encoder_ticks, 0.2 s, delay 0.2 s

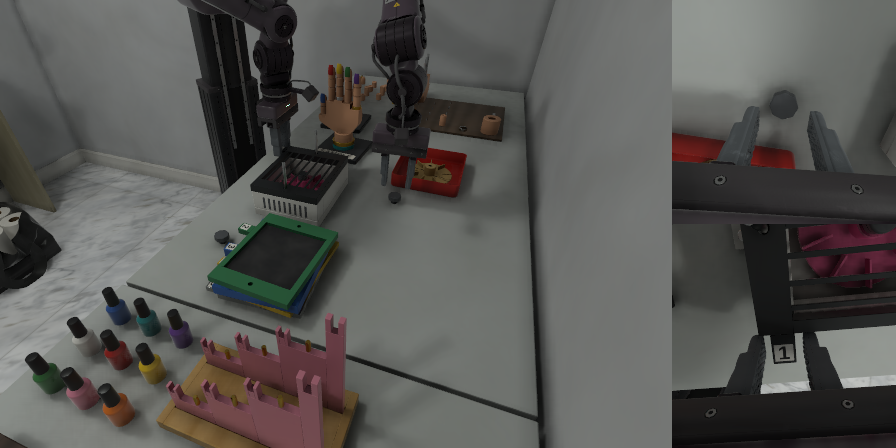R joints 87 17 -119 111 -62 -13 146, 334 -45 78, 0 0 -100, 57 -82 0, 32. L joints 86 7 -126 55 -56 16 94, 583 104 57, 0 0 -100, -77 -64 0, 42. Torso joints 820. Base. Camera 1098 -413 495, -65 45 -61, 57 82 0
3040,2242,689,3307,1340,1901,3714,32,3023,2129,613,2671,1409,2232,3118,42,820,0,0,2048

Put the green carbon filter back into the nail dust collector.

3081,2281,717,3338,1308,1939,3708,32,3023,2129,613,2669,1409,2233,3117,42,820,0,0,2048
